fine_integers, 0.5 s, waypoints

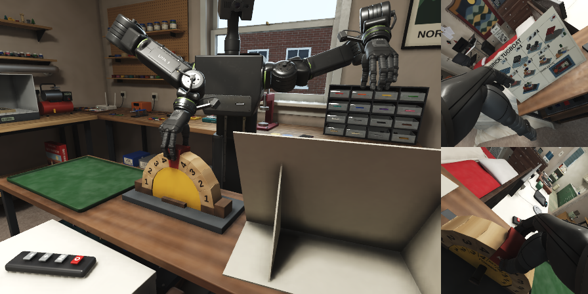R 505 -43 156, 1 1 -100, 97 -24 0, 42, tips 13 11 105, 20 65 106, 5 65 105, -9 36 47, -18 35 43. L 376 428 342, 0 0 -100, -100 0 0, 81, tips 13 10 103, 18 -89 104, 3 -89 105, -11 -90 102, -24 -88 86. Base. Camera 1098 223 353, -93 -23 -27, -25 97 2
50515,-4344,15649,-24740,-19358,-125,4151,1310,1122,10486,1999,6540,10555,505,6527,10513,-886,3581,4724,-1846,3539,4276,37575,42792,34198,22218,-22189,5,8060,1262,1033,10331,1774,-8901,10426,335,-8950,10526,-1055,-9012,10209,-2366,-8785,8575,0,0,0

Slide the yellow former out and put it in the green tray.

49968,-4239,20144,-24225,-20273,324,5671,1305,436,10486,2001,7429,10555,508,7418,10513,-886,3481,5024,-1846,3389,4476,37559,42795,34209,22220,-22190,-12,8060,1262,1033,10331,1774,-8900,10427,335,-8950,10526,-1055,-9012,10209,-2366,-8785,8575,6,0,0
